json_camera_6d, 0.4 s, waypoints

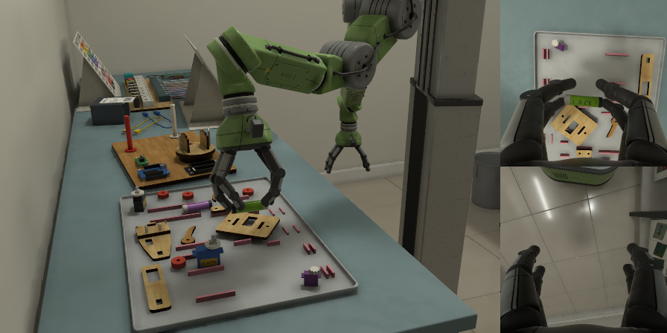R 367 4 1940, 3 93 36, -100 5 -4, 126, tips 18 -74 147, 18 74 147, -18 74 147, -18 -74 147. L 3 60 882, 12 99 6, -96 13 -26, 28, tips 18 25 144, 18 -19 143, -18 -38 147, -18 38 147. Base. Camera 1314, -3 -93 -36
{"right": {"position": [0.367, 0.004, 1.940], "rotation": [0.061, 0.356, -0.933, -0.998, 0.054, -0.044], "gripper": 0.126, "thumb": [0.018, -0.074, 0.147], "index": [0.018, 0.074, 0.147], "middle": [-0.018, 0.074, 0.147], "ring": [-0.018, -0.074, 0.147]}, "left": {"position": [0.003, 0.060, 0.882], "rotation": [0.266, 0.026, -0.964, -0.956, 0.133, -0.260], "gripper": 0.028, "thumb": [0.018, 0.025, 0.144], "index": [0.018, -0.019, 0.143], "middle": [-0.018, -0.038, 0.147], "ring": [-0.018, 0.038, 0.147]}, "base": [0.000, 0.000, 0.000]}

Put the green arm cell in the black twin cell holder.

{"right": {"position": [0.367, 0.003, 1.940], "rotation": [0.061, 0.355, -0.933, -0.998, 0.054, -0.044], "gripper": 0.126, "thumb": [0.018, -0.074, 0.147], "index": [0.018, 0.074, 0.147], "middle": [-0.018, 0.074, 0.147], "ring": [-0.018, -0.074, 0.147]}, "left": {"position": [-0.048, 0.006, 1.028], "rotation": [0.317, 0.024, -0.948, -0.937, 0.160, -0.309], "gripper": 0.028, "thumb": [0.018, 0.025, 0.144], "index": [0.018, -0.018, 0.143], "middle": [-0.018, -0.017, 0.142], "ring": [-0.018, 0.018, 0.142]}, "base": [0.000, 0.000, 0.000]}
